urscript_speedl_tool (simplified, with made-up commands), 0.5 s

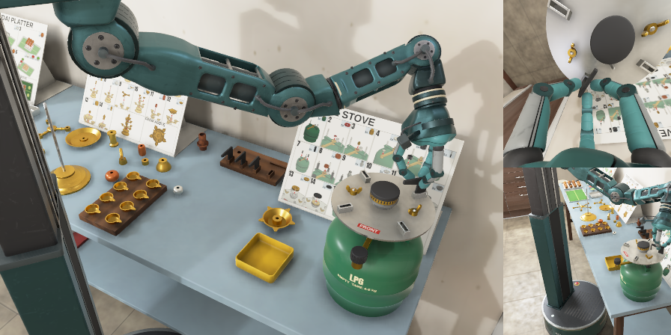R 343 617 781, 2 100 -7, -24 7 97, 16, tips 0 -19 152, 13 7 151, -13 8 151. Base. Camera 928, 0 61 80, 100 0 0

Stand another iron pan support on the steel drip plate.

speedl(in_tool([0.000, 0.000, -0.022, 0.01, -0.02, 0.00]), a=5)
rq_move(212)
set_thumb([0.000, 0.000, 0.000])
set_index([0.000, 0.000, 0.000])
set_middle([-0.001, 0.001, 0.002])
set_base([0.000, 0.000, 0.000])
